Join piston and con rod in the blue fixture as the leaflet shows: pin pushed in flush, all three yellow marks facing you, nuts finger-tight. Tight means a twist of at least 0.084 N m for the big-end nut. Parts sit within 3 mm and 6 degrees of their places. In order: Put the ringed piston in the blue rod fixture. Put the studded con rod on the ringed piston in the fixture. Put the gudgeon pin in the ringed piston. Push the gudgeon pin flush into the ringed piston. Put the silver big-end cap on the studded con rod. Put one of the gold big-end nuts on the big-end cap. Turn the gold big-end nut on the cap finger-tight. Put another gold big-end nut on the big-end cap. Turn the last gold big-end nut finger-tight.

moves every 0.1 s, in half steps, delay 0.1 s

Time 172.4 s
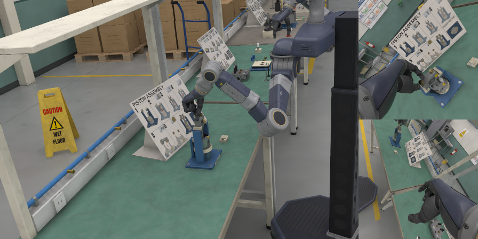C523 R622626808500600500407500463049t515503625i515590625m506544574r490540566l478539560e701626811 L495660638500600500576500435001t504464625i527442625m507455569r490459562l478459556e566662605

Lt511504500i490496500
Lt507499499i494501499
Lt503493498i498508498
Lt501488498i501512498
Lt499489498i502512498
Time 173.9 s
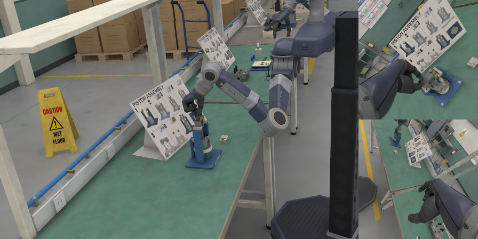C523 R622626808500600500407500463049t515503625i515590625m506544574r490540566l478539560e701626811 L496660638500600500576500435000t507462625i523445626m507455569r490459562l478459556e566662605

Lt495501499i504498500
Lt498503500i502496500
Lt503506500i497494500
Lt510506500i492494500
Lt512505500i489495500
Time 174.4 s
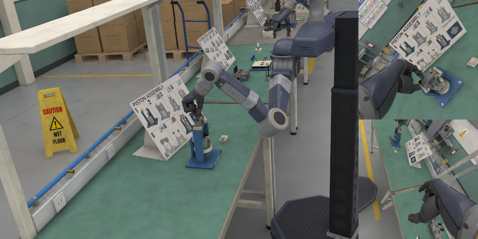C523 R622626808500600500407500463049t515503625i515590625m506544574r490540566l478539560e701626811 L496660638500600500576500435004t507466625i523439626m507455569r490459562l478459556e566662605

Lt509501500i493499500
Lt505495499i497505499
Lt502489498i501511498
Lt501488497i502513497
L502500500t498489497
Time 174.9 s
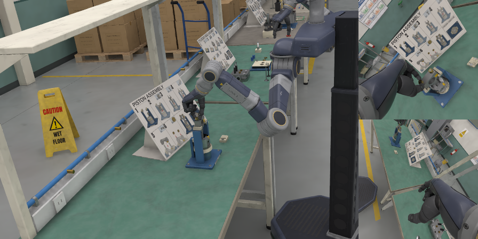C523 R622626808500600500407500463049t515503625i515590625m506544574r490540566l478539560e701626811 L496660638500600500576500435002t516465625i516441625m507455569r490459562l478459556e566662605

hold
Lt498489497i502510497
Lt499488497i503511497
Lt499487497
Li502511496
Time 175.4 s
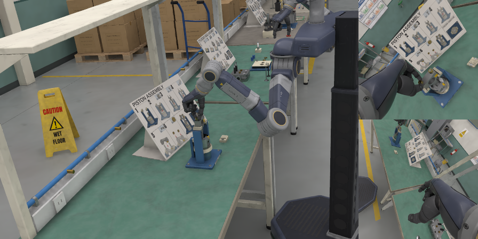C523 R622626808500600500407500463049t515503625i515590625m506544574r490540566l478539560e701626811 L496660638500600500576500435001t511465625i519443626m507455569r490459562l478459556e566662605

Lt501487497i502511496
Lt501487498
Lt502487498
Lt497498500i503500500
Lt495501499i505498500
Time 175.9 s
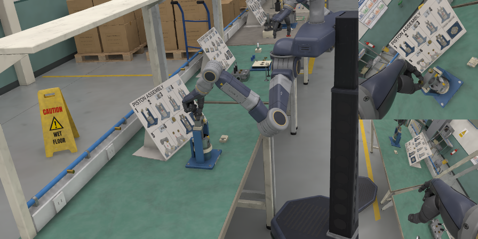C523 R622626808500600500407500463049t515503625i515590625m506544574r490540566l478539560e701626811 L496660638500600500576500435000t507462625i523445625m507455569r490459562l478459556e566662605

Li504497500
Lt501504499i499495500
Lt507506500i493494500
Lt511506500i489494500
Lt510503500i491498500
